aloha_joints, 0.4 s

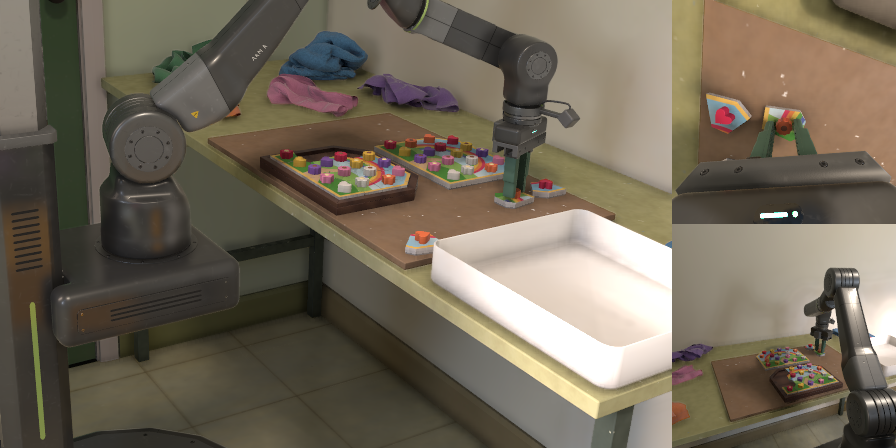R joints 15 53 59 0 68 54, 651 -226 41, 0 0 -100, -93 -36 0, 27. Torso joints 366. Base. Camera -519 -1417 632, 52 77 -38, 84 -54 4
[0.261, 0.921, 1.035, -0.005, 1.182, 0.940, 0.25, 0.366, 0.000, 0.000, 0.000]

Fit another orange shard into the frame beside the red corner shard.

[0.259, 0.907, 1.028, -0.004, 1.204, 0.929, 0.11, 0.366, 0.000, 0.000, 0.000]
